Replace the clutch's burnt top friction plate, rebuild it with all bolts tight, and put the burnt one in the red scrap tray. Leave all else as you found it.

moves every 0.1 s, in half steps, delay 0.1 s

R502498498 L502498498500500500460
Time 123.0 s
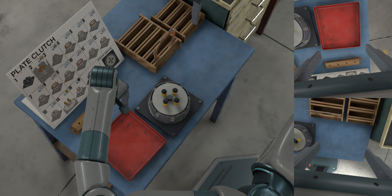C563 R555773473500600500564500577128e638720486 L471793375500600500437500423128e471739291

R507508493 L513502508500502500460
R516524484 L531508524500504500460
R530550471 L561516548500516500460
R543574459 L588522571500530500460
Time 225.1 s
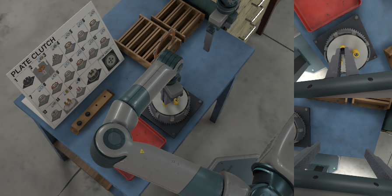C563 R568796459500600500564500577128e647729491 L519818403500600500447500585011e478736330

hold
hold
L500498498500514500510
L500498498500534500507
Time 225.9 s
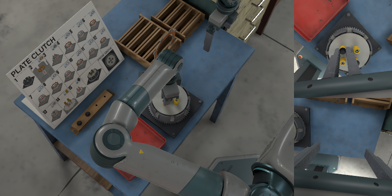C563 R568797459500600500564500577128e647729491 L519818403500600500485500599018e477738330

L500498498502640500500
L500498498502640500500
L500500496500640500500
L500500496500640500500e498520504
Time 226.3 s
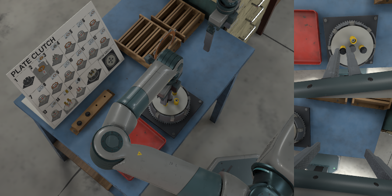C563 R568797459500600500564500577128e647730491 L519818403500600500562500578018e477741330

L500498498500642500500
L500498498500642500500
L502498498500640500500
L500498498500640500500e498516502
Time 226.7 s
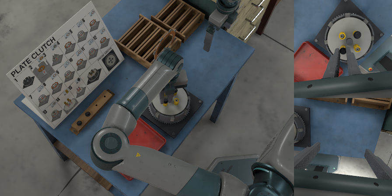C563 R568797459500600500564500577128e647729491 L518818403500600500600500506018e476744330

L500498498500640498500
L500498498500640498500
L502500498500640500500
L502500498500642500500e500514504
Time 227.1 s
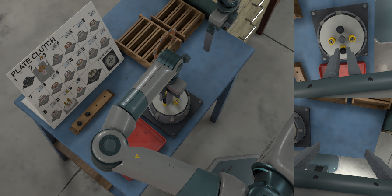C563 R568797459500600500564500577128e647729491 L518818403500600500572500431018e476747330

L502498498500642500500
L500498498500640500500
L500498498500640500500
L500498498500640500500e498512500
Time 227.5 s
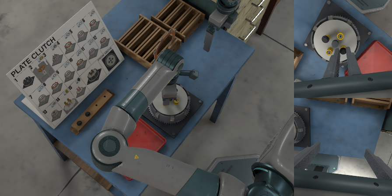C563 R568797459500600500564500577128e647729491 L519818403500600500498500400018e475749330

L500498498500642500500
L500498496500640500500
L500500496500640500500
L500500498500636500500e500512502
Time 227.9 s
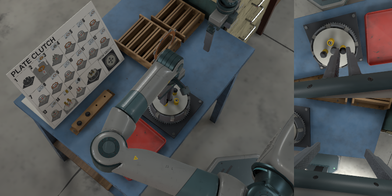C563 R568797459500600500564500577128e647729491 L519818403500600500424500434018e475751330

L500498498500608500500
L500498498500574500500
L500498498500538500500
L500498498500514500490
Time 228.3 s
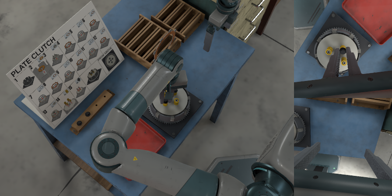C563 R568797459500600500564500577128e647729491 L519818403500600500401500489018e475753330

L500498498500492500500
L500498498500470500500
L500498498500434500500
L500498498500400500497
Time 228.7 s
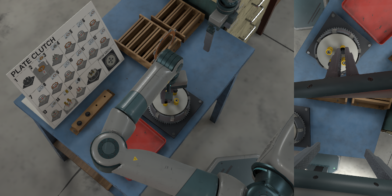C563 R568797459500600500564500577128e647729491 L519818403500600500401500483011e475753330

L500498498500376500497e500488498
L500498498500368500497
L500498498500368502497
L500498498500368502497
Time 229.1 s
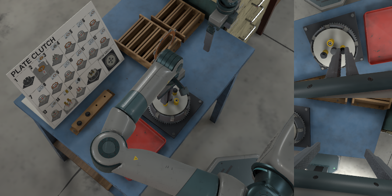C563 R568797459500600500564500577128e647729491 L518818403500600500436500423011e475751330

L500498498500368500500
L500498498500366500500e500488498
L500498498502366500500
L502498498500366500497
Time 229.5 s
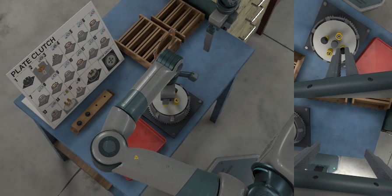C563 R568796459500600500564500577128e647729491 L518818403500600500509499400011e475750330

L500498498500368500497
L500498498500368500500e502486500
L500498498500368500500
L500498498500366502500
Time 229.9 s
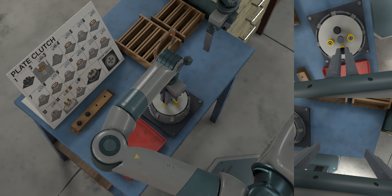C563 R568797459500600500564500577128e647729491 L518818403500600500577499436011e475747330

L500498498500366502500
L500498498500366502500
L500498498500368500500e502484498
L500498498500368500500
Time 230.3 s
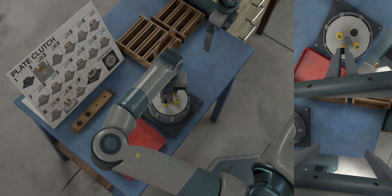C563 R568797459500600500564500577128e647729491 L519818403500600499600500509011e476745330

L500498498500366500500
L500498498500366502500
L500498498500366502500
L500498498500368502500e505482505
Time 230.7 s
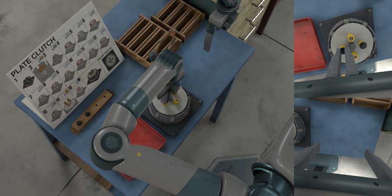C563 R568797459500600500564500577128e647729491 L519818403501600500564500577011e476742330

L500498498500368500500
L500498498500368500500
L500498498500366500500
L500498498500374502500e507478505
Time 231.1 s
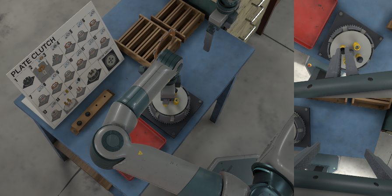C563 R568797459500600500564500577128e647729491 L519818403501600500491500600011e477739330

L500498498500410502500
hold
L500498498500484500500
hold
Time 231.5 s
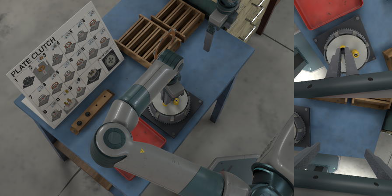C563 R568797459500600500564500577128e647730491 L519818403500600500445500583011e478736330

hold
L500498498500514500510
L500498498500532500507
L500498498500570500500
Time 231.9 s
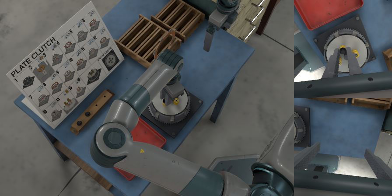C563 R568797459500600500564500577128e647730491 L519818403500600500445500584021e478736330

L500498498500602500500
L502498496500626500500
L500500496500628500500e496520501
L500500498500604500500
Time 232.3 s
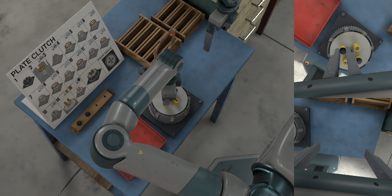C563 R568797459500600500564500577128e647730491 L519818403500600500503500600018e477739330

L500500498500572500500
L500498498500538500500
L500498498500512500482
L500496498502478500500
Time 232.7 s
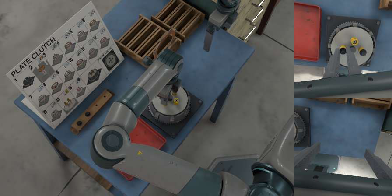C563 R568797459500600500564500577128e647729491 L519818403500600499543500590015e477740330

L500494498502454500500
L500494498500456500500
L500496498500474500500
hold
